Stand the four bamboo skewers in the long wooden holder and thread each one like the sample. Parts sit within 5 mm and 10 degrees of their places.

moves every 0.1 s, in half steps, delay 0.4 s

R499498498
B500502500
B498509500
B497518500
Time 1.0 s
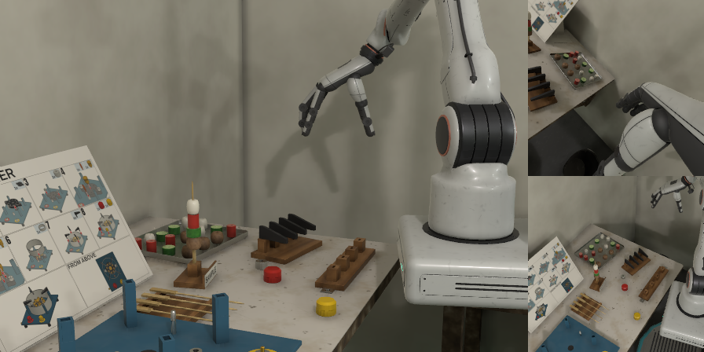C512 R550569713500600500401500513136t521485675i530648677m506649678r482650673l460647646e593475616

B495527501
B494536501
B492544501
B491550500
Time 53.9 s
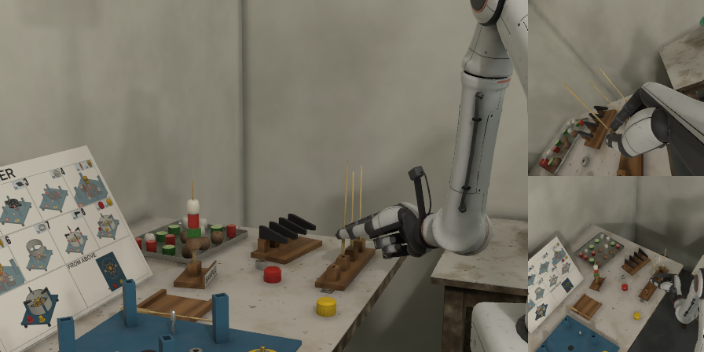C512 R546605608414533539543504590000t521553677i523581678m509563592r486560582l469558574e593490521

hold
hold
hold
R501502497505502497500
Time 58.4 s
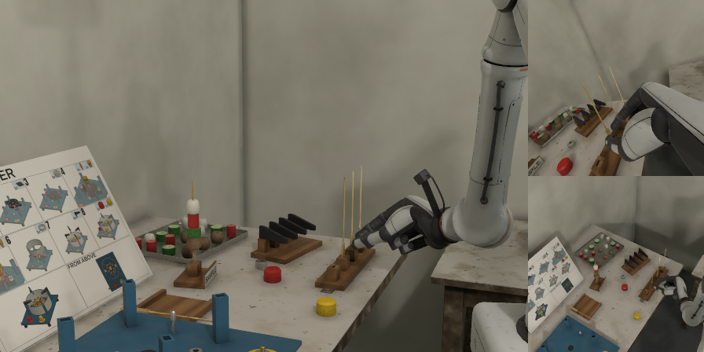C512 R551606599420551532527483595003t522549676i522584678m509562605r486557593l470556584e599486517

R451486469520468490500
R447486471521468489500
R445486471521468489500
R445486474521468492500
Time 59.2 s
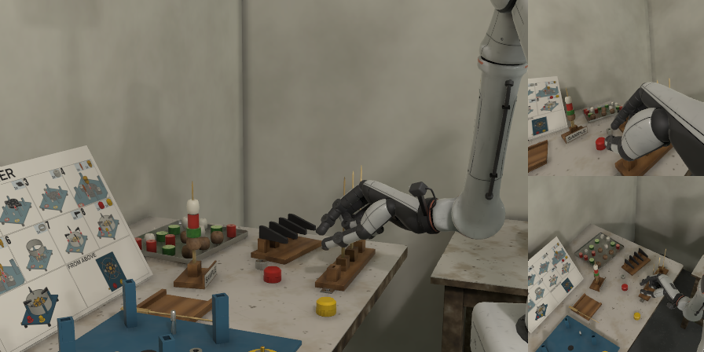C512 R532601586420559511478455586005t522548677i522586678m509562606r486557594l470556584e598485517

R445490476520468495500
R445492476520468495500
R444492477521468494500
R444494477521468494500
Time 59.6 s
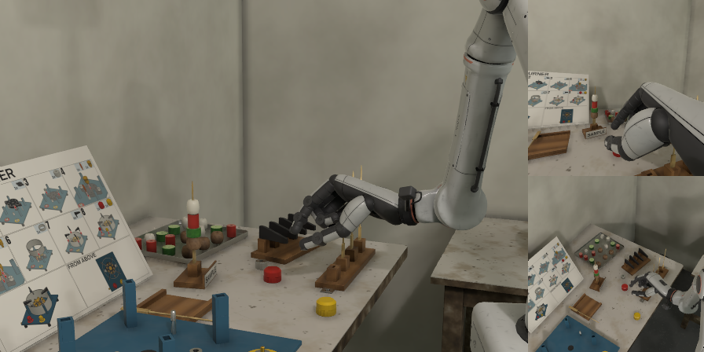C512 R520599581423564501456445571005t522548677i522586678m509562606r486557594l470556584e594486517

R445494476521468494500
R448494477521470494500
R451494478521470494500
R451496478521470494500
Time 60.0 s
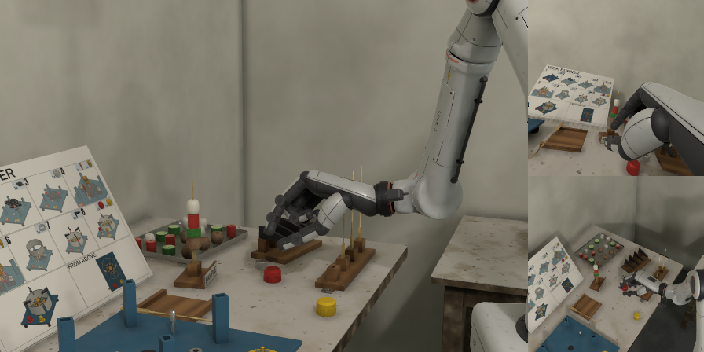C512 R509597576428569494438439549005t522548677i522586678m509562606r486557594l470556584e589487518

R453496477521470494500
R452496475521470494500
R455498478521470494500
R455500478521470494500
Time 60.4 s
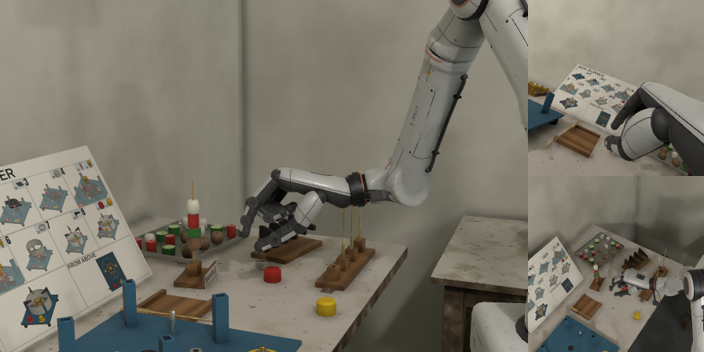C512 R498597571434574489426437523005t522548677i522586678m509562606r486557594l470556584e584489518

R457500477521470494500
R460502478521470494500
R460502478524470495500
R461504479522470496500
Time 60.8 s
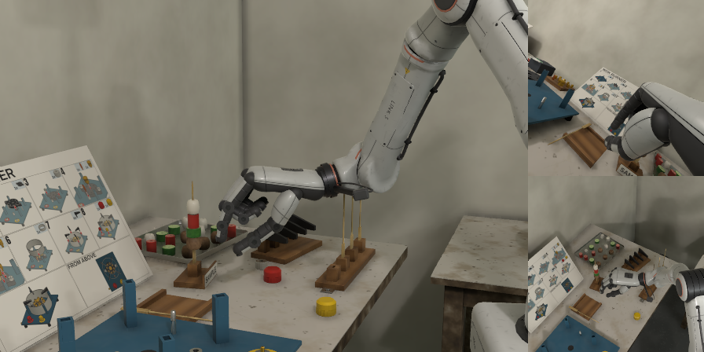C512 R487597567441580488420440495005t522548677i522586678m509562606r486557594l470556584e578490517

R461504479521470494500
R461506479523472493500
R461508479524472495500
R463510480522470496500
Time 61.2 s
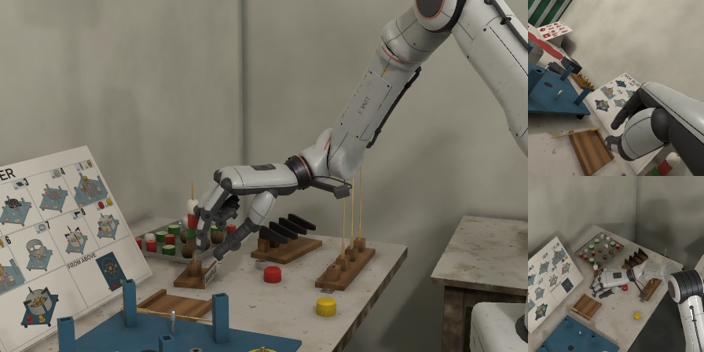C512 R479598562448585489421448467005t522548677i522586678m509562606r486557594l470556584e572493517

R463512480521470494500
R463514480521472494500
R462516479523472493500
R463518480523470493500
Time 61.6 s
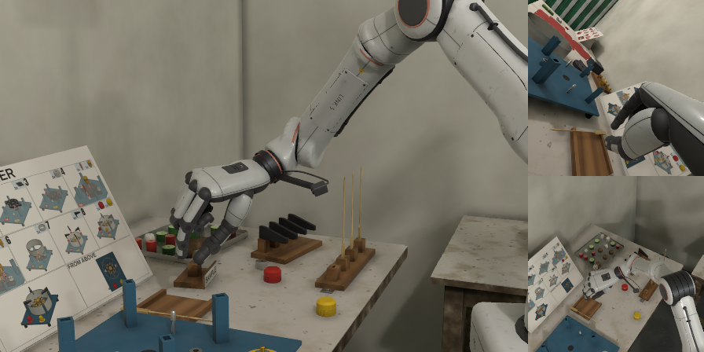C512 R470600558455589493429460442005t522548677i522586678m509562606r486557594l470556584e565496516

R463520480523470493500
R464524482523472493500
R462528483523472493500
R471532488518478496500
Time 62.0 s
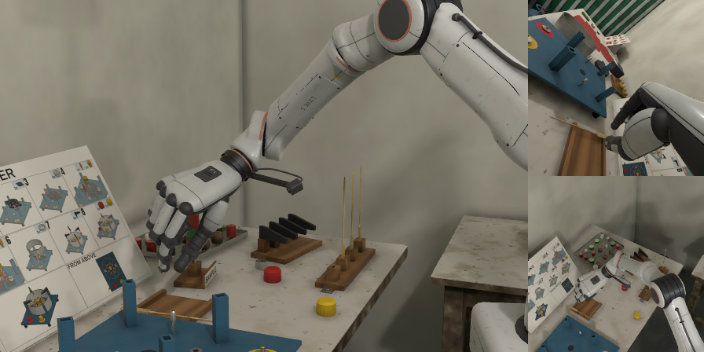C512 R462604555461592499442474422005t522548677i522586678m509562606r486557594l470556584e558501515

R479532490514484497500
R491520496
R498504496
R504498498
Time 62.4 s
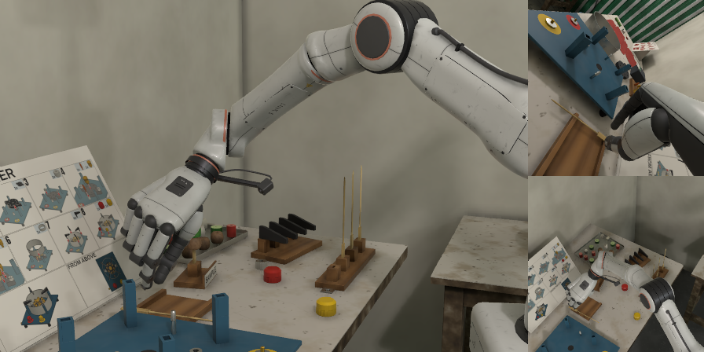C512 R454610552466594507460492408005t522548677i522586678m509562606r486557594l470556584e549507513

hold
hold
hold
R504498498
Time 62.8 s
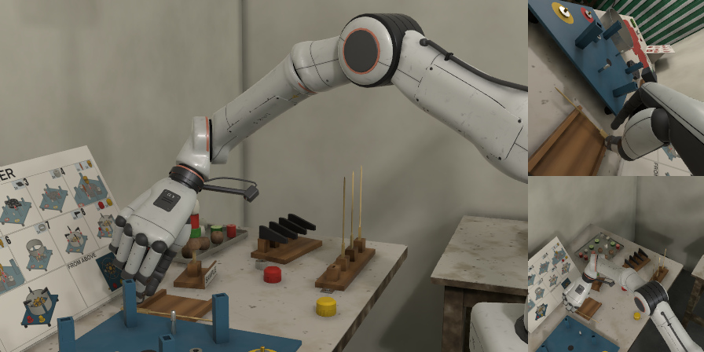C512 R451615551467594510467499406005t522548677i522586678m509562606r486557594l470556585e546511513

hold
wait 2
R501512497500498500500
R500526496500496500500
R500532496
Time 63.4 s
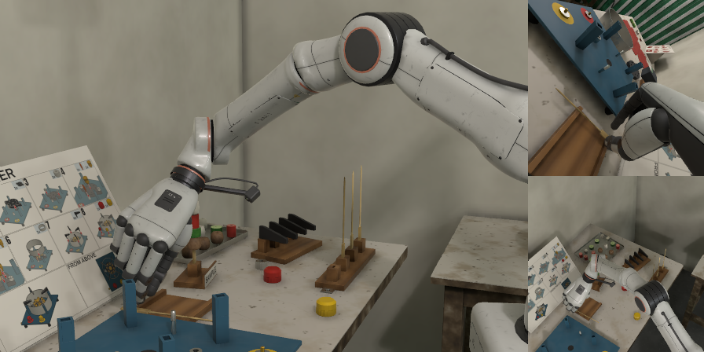C512 R451615551466594510467498406005t522548677i522586678m509562606r486557594l470556585e546510513

R502522499
R503516501
R504512503
hold
Rt500499500
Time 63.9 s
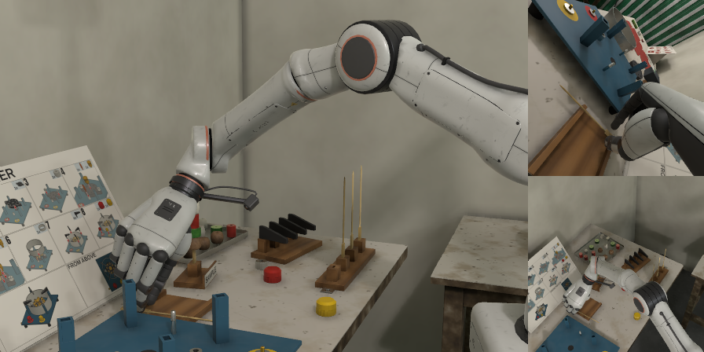C512 R451620550466594509469498405005t522548677i522586678m509562606r486557594l470556585e545514513

hold
hold
Rt500505500i500495500
hold
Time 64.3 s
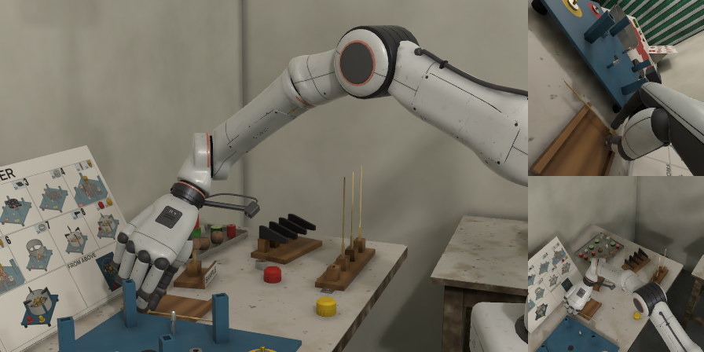C512 R451622551466594510468498405004t521548677i522586678m509562606r486557594l470556585e545515514

Rt500505500i501494500
Rt501501500i501498500
R501502497t501504498i501495498m500500499r500500499l501500499
Rt501507497i501493497m500499495r500500496l501500496
Rt501507498
Rt502508498m500500495r500500496l501501496
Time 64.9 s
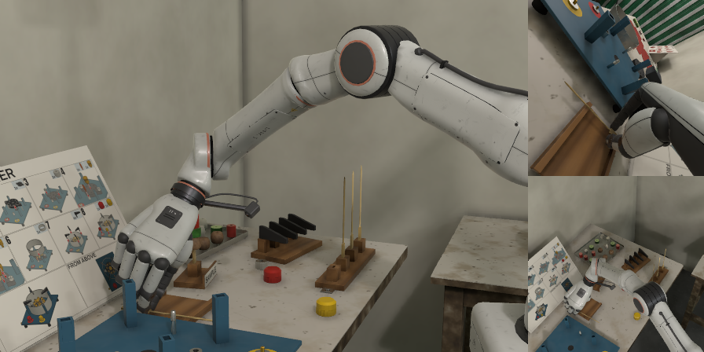C512 R451622551466594510468498405000t520551677i522582679m509562606r486557594l470556585e545515514

Rm500500495r500500496l501501496
Rr500500496
Rm500500496r500501496l500501497
R502498499m500500496r500501496l500501497
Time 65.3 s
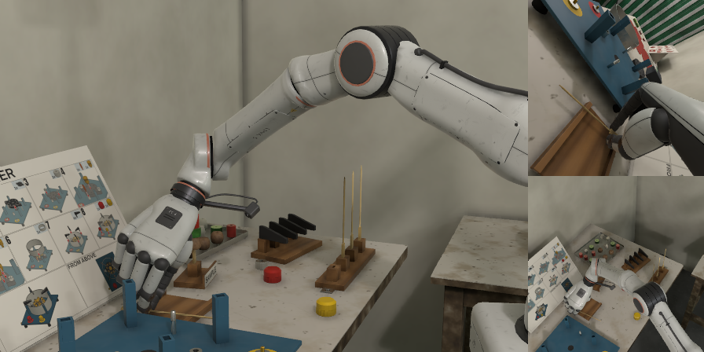C512 R451623551466594510468498405000t520551676i523580678m509561601r486557590l470556581e545515514

R501496497
R503482496498500501500t502506499i501495499m500501497r499502498l500501498
R503458496t501504499i500497499m500501499l500501500
R505444502494506501500t501505499m500501501r499501501l500500501
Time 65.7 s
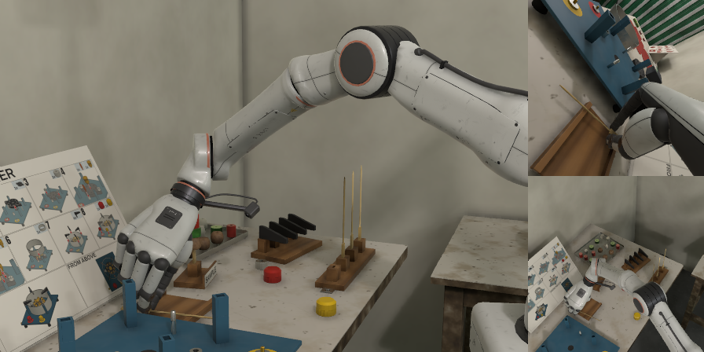C512 R451623551466594510468498405000t520552676i523580678m509562596r486557585l470557577e545515514

R511448504486516503500i500496499m500500502r500500502l501499502
R517460507479524506500m500499502r500500502
R518470509474526506500
R520474512474528506500
